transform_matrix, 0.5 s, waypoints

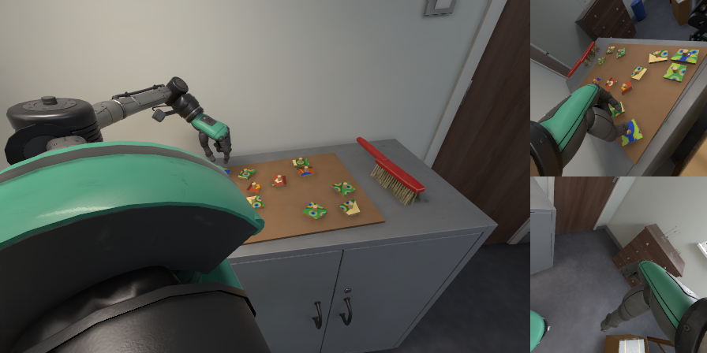R 320 -301 1204, -1 0 -100, 100 0 -1, 96, tips 15 -12 123, 21 106 124, 4 106 125, -13 107 122, -28 104 102. L 229 670 992, 0 0 -100, -67 75 0, 15, tips 15 -26 124, 15 -68 125, 6 -44 74, -10 -40 66, -21 -39 60. Base. Head 60 35. Camera 80 76 1357, 36 71 -60, 86 -50 -7
right matrix: 0.000 1.000 -0.005 0.320 1.000 0.000 -0.003 -0.301 -0.003 -0.005 -1.000 1.204; gripper: 0.096; thumb: 0.015 -0.012 0.123; index: 0.021 0.106 0.124; middle: 0.004 0.106 0.125; ring: -0.013 0.107 0.122; little: -0.028 0.104 0.102
left matrix: -0.745 -0.667 -0.001 0.229 -0.667 0.745 0.002 0.670 0.000 0.003 -1.000 0.992; gripper: 0.015; thumb: 0.015 -0.026 0.124; index: 0.015 -0.068 0.125; middle: 0.006 -0.044 0.074; ring: -0.010 -0.040 0.066; little: -0.021 -0.039 0.060
base: 0.000 0.000 0.000
head: 1.049 0.606

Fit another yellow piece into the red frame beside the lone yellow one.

right matrix: 0.000 1.000 -0.005 0.320 1.000 0.000 -0.004 -0.300 -0.004 -0.005 -1.000 1.205
left matrix: -0.744 -0.669 0.000 0.228 -0.669 0.744 0.003 0.671 -0.002 0.002 -1.000 0.992; thumb: 0.015 -0.026 0.125; index: 0.015 -0.068 0.126; little: -0.022 -0.039 0.060
base: 0.003 -0.004 -0.079
head: 1.048 0.606
